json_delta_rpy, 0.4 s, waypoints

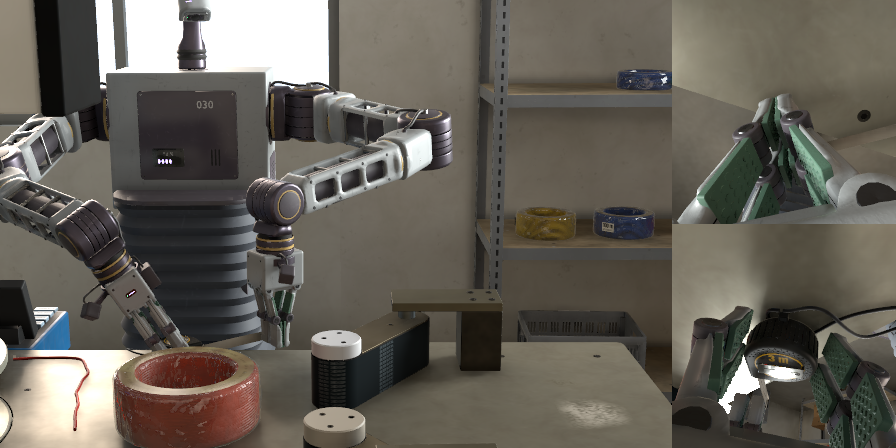R 658 45 35, -19 47 -86, -93 -36 1, 63. L 603 220 29, 0 -2 -100, 60 -80 2, 0. Camera 2207 357 576, -98 -2 -22, -2 100 -1

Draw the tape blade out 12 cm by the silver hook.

{"right": {"position": {"x": 1.0, "y": -1.3, "z": 0.5}, "rotation": {"roll": -0.1, "pitch": -0.1, "yaw": -0.2}, "grip": 0.47}, "left": {"position": {"x": -1.1, "y": 0.1, "z": 0.2}, "rotation": {"roll": 0.0, "pitch": 0.1, "yaw": -0.1}, "grip": 0.16}}
